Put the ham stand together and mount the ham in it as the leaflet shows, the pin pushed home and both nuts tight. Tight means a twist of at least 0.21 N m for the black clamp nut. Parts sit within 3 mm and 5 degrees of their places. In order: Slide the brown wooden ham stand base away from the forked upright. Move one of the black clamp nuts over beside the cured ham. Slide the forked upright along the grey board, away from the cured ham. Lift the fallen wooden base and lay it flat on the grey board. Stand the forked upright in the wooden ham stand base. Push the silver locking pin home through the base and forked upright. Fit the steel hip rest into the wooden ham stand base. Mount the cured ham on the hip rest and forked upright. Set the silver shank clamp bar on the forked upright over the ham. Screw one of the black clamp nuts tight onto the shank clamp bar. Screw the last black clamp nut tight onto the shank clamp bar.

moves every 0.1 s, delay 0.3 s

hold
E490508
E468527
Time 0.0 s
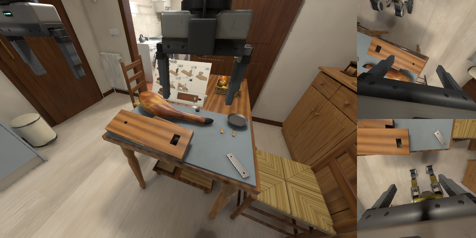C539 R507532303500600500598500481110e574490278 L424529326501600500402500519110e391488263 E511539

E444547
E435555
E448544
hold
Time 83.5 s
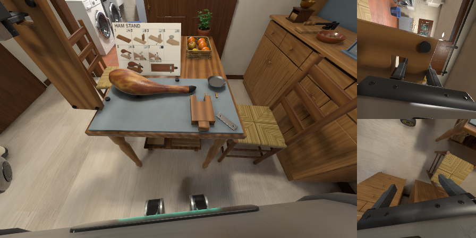C553 R640566279500600500448500586110e624530211 L389518363500501600509400501044e392571260 E495553

L533495498502500510500
L541497498502500512500e512507508
L546499498502501513500e515509509
L550502498503501515500e516509509
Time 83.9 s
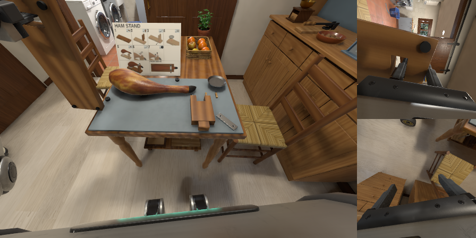C553 R640566279500600500448500586110e624530211 L397519363500501600517401501044e394573261 E495553

L552505497503501516500e517509508
L552508497502501517500
L551511498502501516500
L550514498502501516500
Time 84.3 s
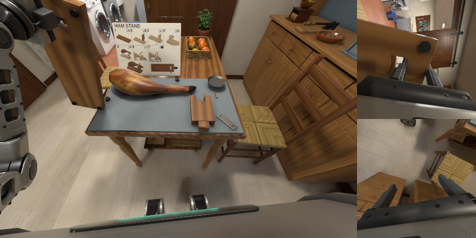C553 R640566279500600500448500586110e624530211 L416521363500500600535406500044e400576265 E495553

L549518498502501516500
L547521498502501517500
L546523499502501517500
L544526499502500516500e524513499
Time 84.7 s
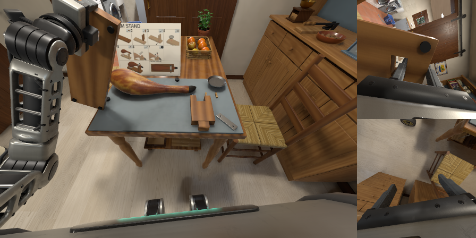C553 R640566279500600500448500586110e624530211 L438527362500500600554416500044e408580268 E495553

L542529499502500516500
L540531499502501516500
L537533499502501516500
L536536500502501516500
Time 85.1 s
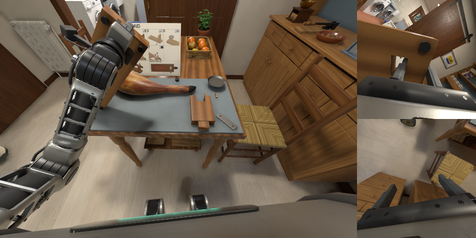C553 R640566279500600500448500586110e624530211 L458539362500500600571430500044e418585269 E495553

L534538500501501516500
L531540500501501516500
L528541499502500516500
L526543499502500516500
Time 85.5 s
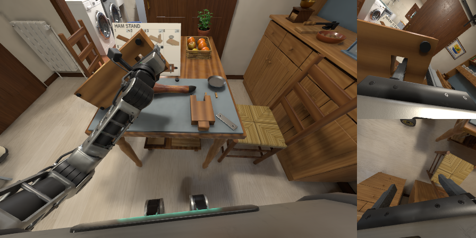C553 R640566279500600500448500586110e623530211 L475554362500500600585447500044e427590267 E495553

L524544500501500516500
L521546500501500515500
L519546500501500515500
L515544500501500514500
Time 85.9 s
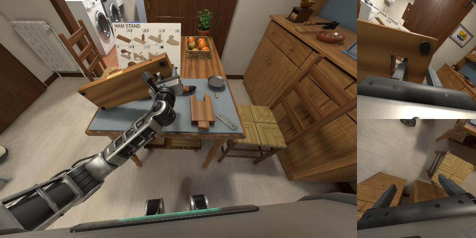C553 R640566279500600500448500586110e623530211 L488573362500499600594466499044e433593264 E495553

L511540500501500513500
L508534500501500511500
L505527501501500509500
L502519501501500507500
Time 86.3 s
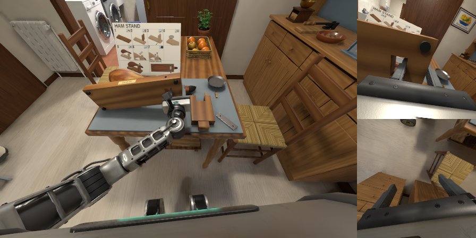C553 R640566279500600500448500586110e623530211 L497592362500499600599486499044e439595262 E495553

L501513501501500505500
L500508500501500504500
L499505500
L499502500501500502500
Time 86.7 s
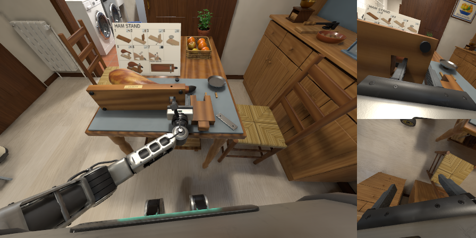C553 R640566279500600500448500586110e623530211 L500604362501499600600497499044e443595262 E495553

hold
hold
hold
L498498501
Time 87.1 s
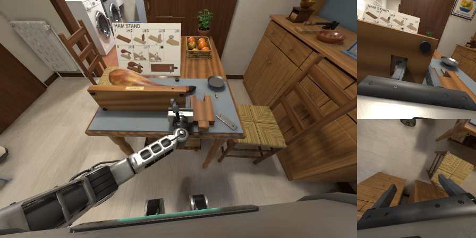C553 R640566279500600500448500586110e624530211 L500607362501499600600500499044e444595262 E495553

L498500501500500500515
hold
hold
hold
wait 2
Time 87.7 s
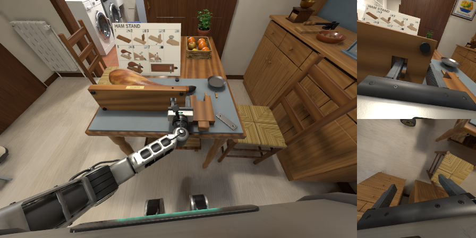C553 R640566279500600500448500586110e624530212 L500606363500499600600500500059e444595263 E495553

hold
hold
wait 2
L499501500
L499502501
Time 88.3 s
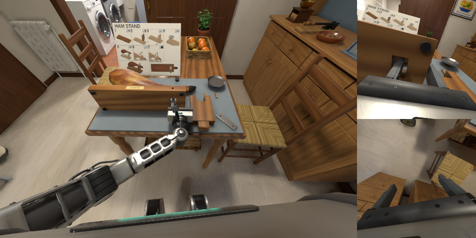C553 R640566279500600500448500586110e624530211 L500607362501499600600500499059e444595263 E495553

hold
L500500500
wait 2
L500500497
L500500493
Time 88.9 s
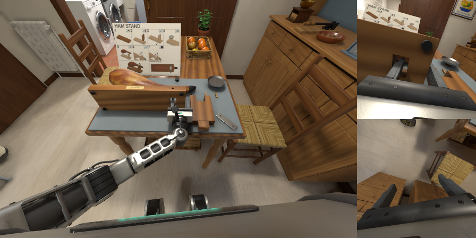C553 R640566279500600500448500586110e624530211 L500607363501499600600500499059e444595263 E495553

L499500486
L499500477
L499500473499500499500
L498499472498501498500
L491496478495504494500
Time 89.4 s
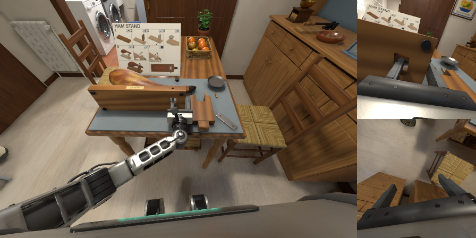C553 R640566279500600500448500586110e624530211 L499607359501499600600500499059e443596261 E495553

L482491487490509489510e462499489
L477487493487512485500e453492495
L476485495486513483500
L476485495485514482500
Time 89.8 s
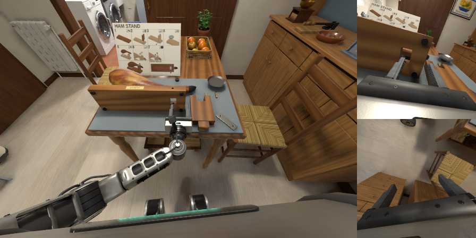C553 R640566279500600500448500586110e623530211 L498607348503503600600495497059e436599253 E495553

L475485494484514482500
L475484494484514483500
L476485494484513483500
L477485495484511483500
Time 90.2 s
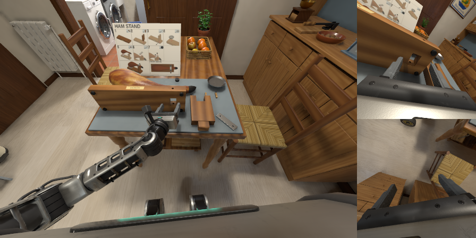C553 R640567279500600500448500586110e623530211 L488601345526520595593469481069e415594251 E495553

L478486496483508485500
L478486498482503487500
L479487501481499489500
L481489504480495491500
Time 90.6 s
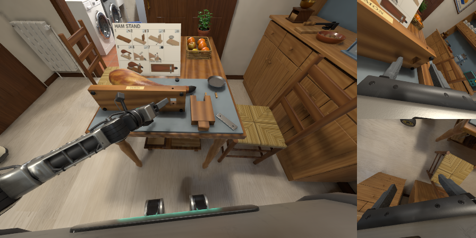C553 R640566279500600500448500586110e624530211 L477594342550530581577441475069e393577253 E495553

L482490507479491493500
L484491508478488495500
L484491508477486497500
L485491508477486497500
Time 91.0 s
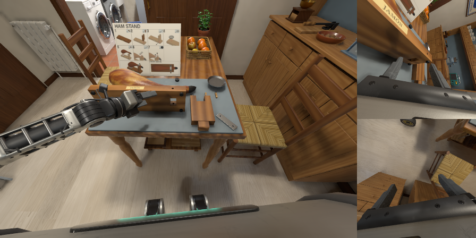C553 R640566279500600500448500586110e624530211 L468588342556542572565424494069e383561256 E495553

L485491507477486497500
L486492508477486498500
L487493508477486498500
L489495509477486497500
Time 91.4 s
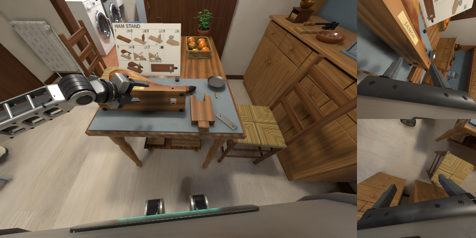C553 R640566279500600500448500586110e623530211 L461584346546561564557424532069e382553262 E495553

L490497509477486497500
L492499510478486498500
L493501511478485498500
L495503512477485497500
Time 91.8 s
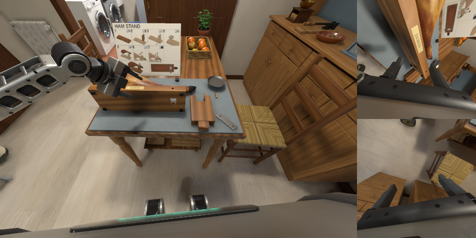C553 R640566279500600500448500586110e624530211 L455581349537579548543439567069e386549270 E495553

L497505513477486497500
L499506513478486498500
L499506512479487498500
L499504510484489498500
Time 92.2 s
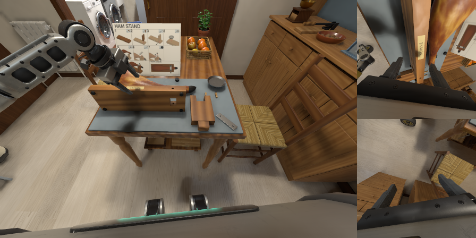C553 R640566279500600500448500586110e624530211 L452581354533591526523466591069e394546281 E495553

L499503507489492499500
L499502504494496500500
hold
hold
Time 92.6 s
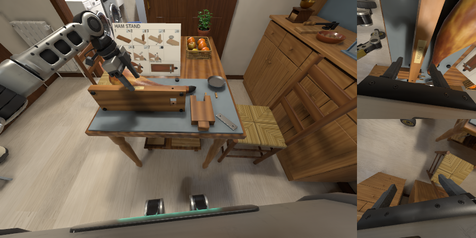C553 R640567279500600500448500586110e623530211 L452583359535594504504495600069e406543290 E495553

hold
L499504500
L499510500
L500517500
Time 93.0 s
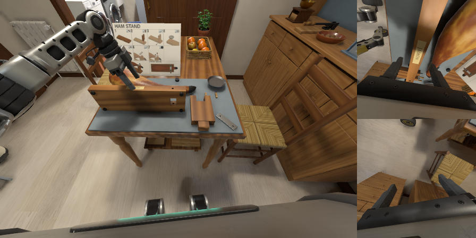C553 R640566279500600500448500586110e624530211 L451583360535594500500500600069e409542292 E495553

L500522500
L500524500
L500523500
L500522500
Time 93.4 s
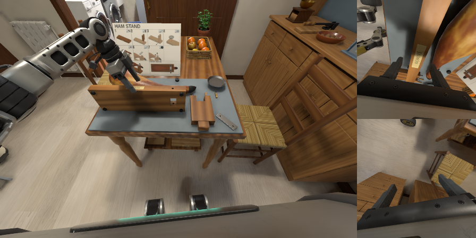C553 R640566279500600500448500586110e624530211 L451589360535594500500500600069e409544292 E495553

L500520500
L500515500
L500509500
hold
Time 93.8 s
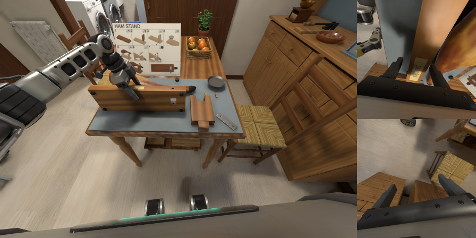C553 R640566279500600500448500586110e624530211 L451599360535594500500500600069e410549291 E495553

hold
L500500501500500500460
L500500501500500500460
L500500500500500500460
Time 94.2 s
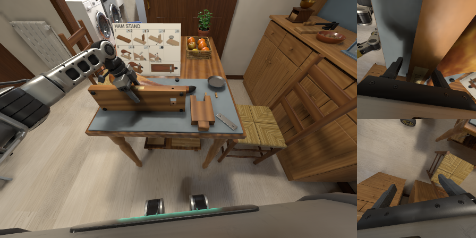C553 R640566279500600500448500586110e624530211 L451602360535594500500500600069e411551291 E495553

L500500500500500500463
hold
hold
L500498498502500500500
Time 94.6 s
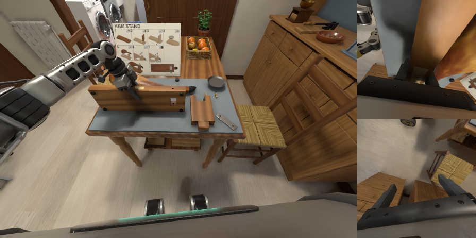C553 R640566279500600500448500586110e624530211 L451602360535594500500500600036e411551291 E495553

L500497497504500500500
L500496495506500500500
L500495494508500500500e480500488
L500495493509500500500
R499500500 L500496493509500500500
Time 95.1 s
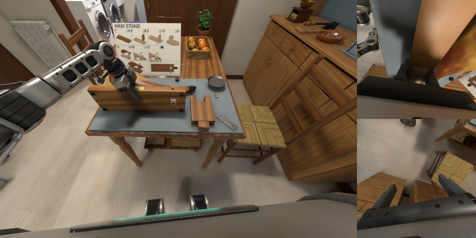C553 R640566279500600500448500586110e624530211 L451602359535594503500496600036e409552289 E495553

R493502503500501500500e501495500 L500496492510500500500
R484503507499502500500e500488501 L499496491511500500500
R469505514498503499500e502480506 L499497490512500499500
R455508520497504499500 L499497490512501499500
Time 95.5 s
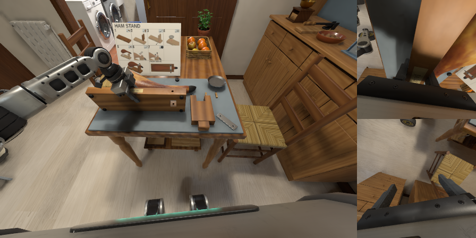C553 R640566279500600500449500586110e624530211 L451602356534592516500483598036e400553283 E495553

R446510523497505500500 L499498491513501499500
R444510525497506500500 L500498493513501499500
R443510525497507499500 L500498494514501499500
R443510525497506499500 L500498495514501499500
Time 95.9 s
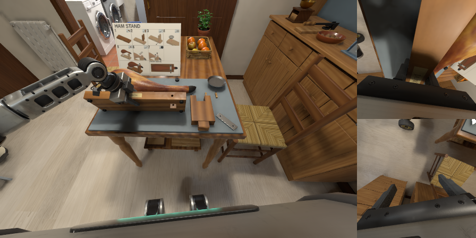C553 R624569286501600496453504588110e625524215 L451602352534588533500465594036e392555275 E495553

R443510525496506500500 L500499496515500499500
R443510525496507500500 L500499497515500499500
R444510525497507499500 L500499497515501499500
R444510525497506499460e487512566 L500499497515501500500
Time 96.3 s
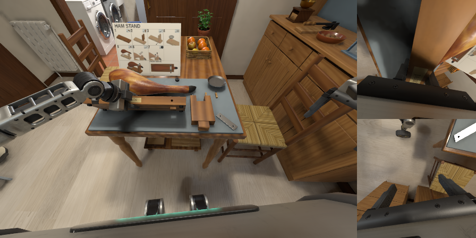C553 R599574297502600491461509592110e629525233 L451603349534580550500447585036e387557266 E495553

R443509525497506500460e479509566 L501500497515500499500
R443509526497506500471 L501500498515500499500
R443510525497506499500 L501501498515501499500
R442510525497506499500 L500501498515501499500
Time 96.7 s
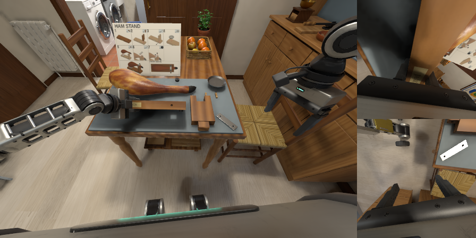C553 R574578307503599485470515594080e625531262 L451605348534568565500431572036e384561259 E495553

R442510525497506500500 L500501497514501500500
R443510525497506500500 L501501497513501500500
R443510525497506500500 L501502497512501500500
R443510525497506500500 L500502497512500500500
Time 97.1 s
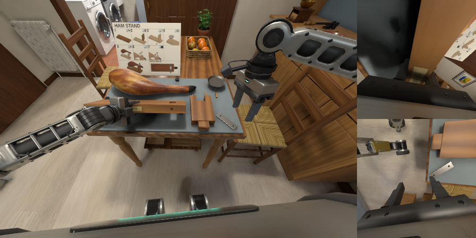C553 R548582318503598479480521596066e610534288 L451607347534553577500418557036e384566252 E495553

R443510525497506499500e443504528 L501502497511500500500
R443509526497506499500e440500523 L500502496509501500500
R442509526498506500500 L500502497508501500500
R444510525498506500500 L500502497506501500500
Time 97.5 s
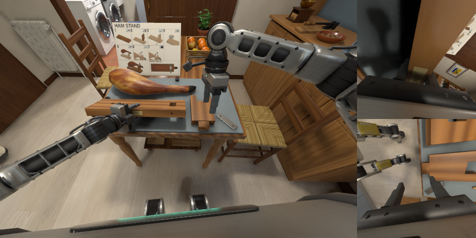C553 R523586329502596474489526596066e588538305 L451610345535540585500410543036e387574244 E495553

R451514520498505500500 L500500498503501500500
R461518514498504500500
R479520505
R494519499
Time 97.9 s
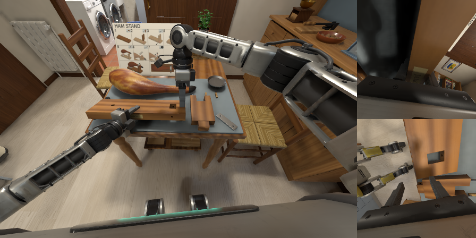C553 R498591339501595469498531595066e559539313 L451612344534531588500406534036e392581237 E495553

R501511498
R501504499
hold
hold
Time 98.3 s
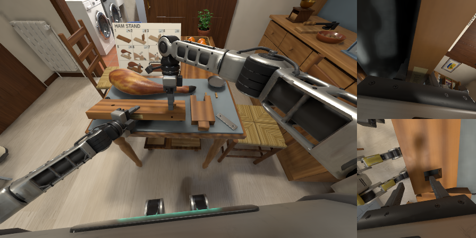C553 R490599341500594467500533594066e545542312 L451612344534531588500406534036e392581237 E495553

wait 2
R500503499
R501508498
R501513496499500500500
R501516495
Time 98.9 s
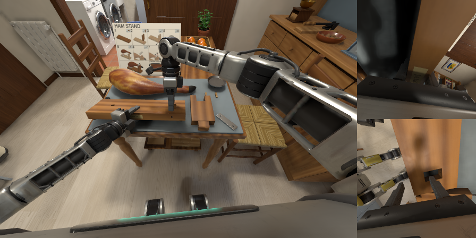C553 R490599341500595468500532595066e546543312 L451612344534531588500406533036e392581237 E495553

R500517494
R500515494
R500514494
R500513495e502504499
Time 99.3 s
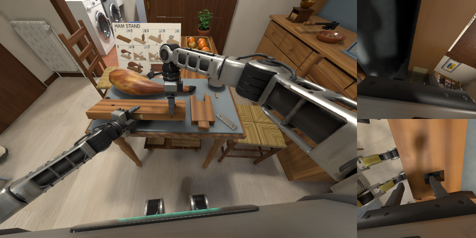C553 R491604339500594467500533594066e546546311 L451612344534531588500406533036e392581237 E495553

R500510496e501501500
R500505498
R500502499
hold
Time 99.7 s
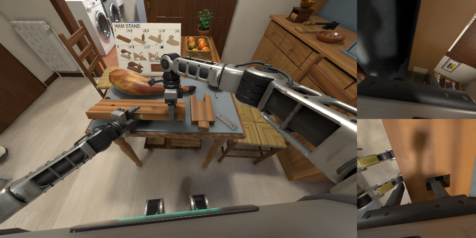C553 R491611337500594467500533594066e547549311 L451612344534531588500406533036e392581237 E495553

R500500500500500500460
R500499500500500500460
R500499499500500500460
R500500500500500500460
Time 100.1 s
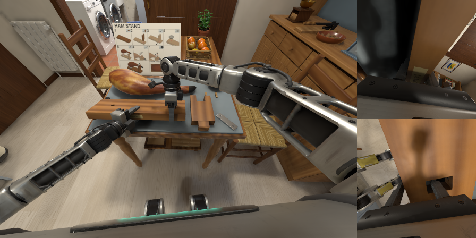C553 R491613336500594467500533594066e547549311 L451612344534531588500406533036e392581237 E495553

R500499500500500500490
R500500500500500500490
R500500500500500500490
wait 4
L500498499501501500511
hold
L500502499
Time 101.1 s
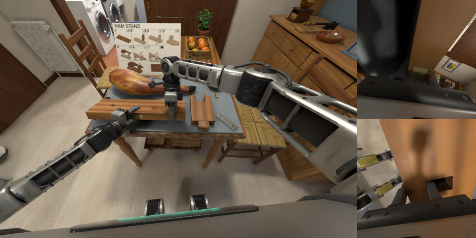C553 R491612336500594466500534594045e547549311 L451612344535531588500406534036e392581237 E495553

L500503499499500500500
hold
L500501500
L499500498
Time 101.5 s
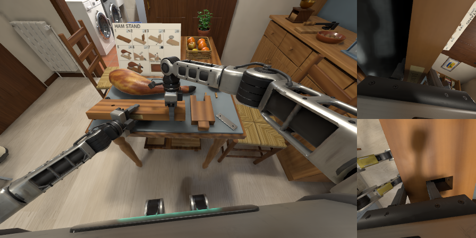C553 R490613336500595467500533595045e547549311 L451611344535530589500405532047e392581237 E495553

L497498494
L494496487
L492493479
L489491474
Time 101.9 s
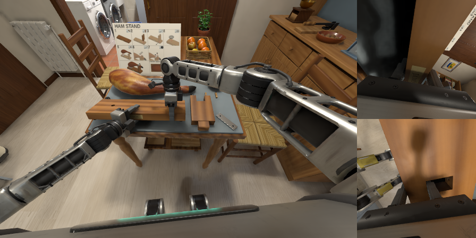C553 R490613336500595467500533595045e547549311 L451611344535531588500406533047e391581236 E495553

L488490472
R500499501500500500500 L487487477495500500500
R500499500 L485484486488499499500
R500500500501500500500 L483482495482498499500
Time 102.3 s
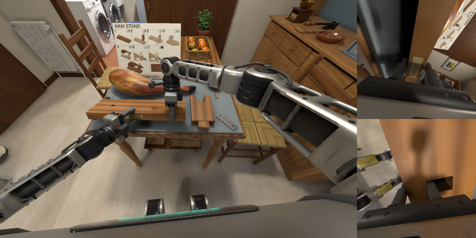C553 R490613336500595467500533595045e547549311 L447608335535531588500406533047e387578229 E495553

R500501499502500500500 L482482499480498500500
R500502499503500500500 L481483501480498500540
R500502499504501500500 L482483501479498499540
R500503498505501500500 L482481501478498499540
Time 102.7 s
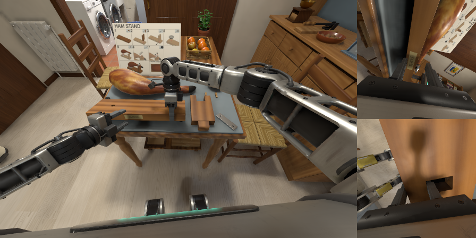C553 R491613336500595469500531595045e548550311 L441601328534544583498412548047e377561229 E495553

R500503498505501500500 L482479500477498499523
R500504498506501500500 L482477499474498498500
R500505498507501500500 L482474499473498498500
R500505498507501500500 L481473499472499498500e506497530
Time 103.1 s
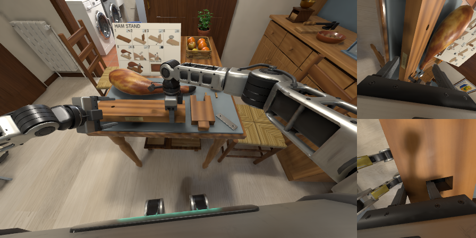C553 R491615335500597476500524597045e551550311 L433593329532567567496431572089e372545235 E495553

R500505498507501500500 L480473499472498499500
R500504498506501500500 L481473499474498499500
R500503499505500500500 L484476498477498499500e511492532
R500502499504500500500 L488483498483499500500
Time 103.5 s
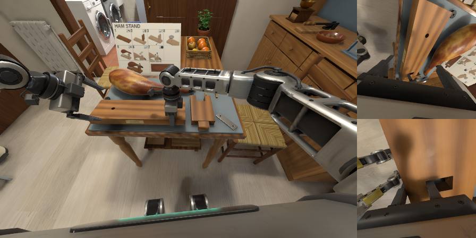C553 R491618334500599487500513599045e555551311 L424582329533587536492464593110e373543245 E495553

R500502499503501500500 L492491499490499500500
R500501499503501500500 L496497499
R500500499 L499499499
hold
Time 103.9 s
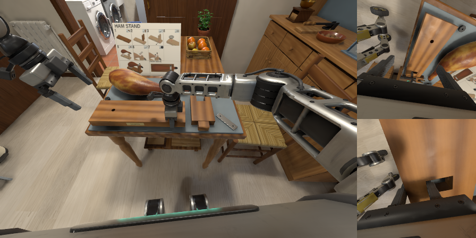C553 R491621334500600497500503600045e557552310 L417572328534594507490497599110e377540258 E495553

R500499499500500500500
hold
hold
hold
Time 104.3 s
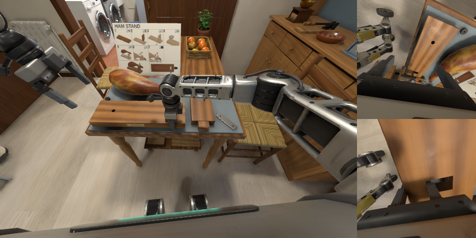C553 R491622334500600500500500600045e557552310 L416571328535594503489500599110e377540259 E495553

hold
R500499500500500500521
hold
hold
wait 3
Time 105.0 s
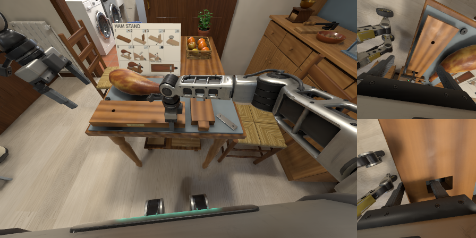C553 R490621334500600500500500600066e557552310 L416571328535594504489500599110e377540259 E495553

R500494500
R501486500
R502476501500498500500
R506471504500495500500
R515477512500486500500
R524488519500476500487
